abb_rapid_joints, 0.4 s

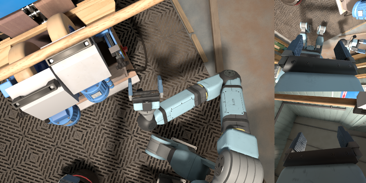R joints -3 49 -19 135 98 100 66, 397 -466 106, 33 -77 54, 92 40 0, 94. L joints 114 6 -87 87 -66 96 -98, 505 -78 262, 0 0 -100, 0 -100 0, 94. Torso joints 277. Camera 402 -383 889, 1 -5 -100, -95 -31 0
T_ROB_R: MoveAbsJ [-3.2,49.3,-19.4,134.7,98.3,99.9,66.1], vmax, fine, tool0;
T_ROB_R: g_MoveTo 94.0;
T_ROB_L: MoveAbsJ [114.3,6.5,-87.4,86.6,-66.1,96.5,-98.0], vmax, fine, tool0;
T_ROB_L: g_MoveTo 94.0;
Set_torso [276.9];

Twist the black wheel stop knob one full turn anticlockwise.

T_ROB_R: MoveAbsJ [-4.4,40.5,-12.8,137.4,118.4,91.6,108.2], vmax, fine, tool0;
T_ROB_L: MoveAbsJ [114.3,6.5,-87.4,86.5,-66.1,96.5,-98.0], vmax, fine, tool0;
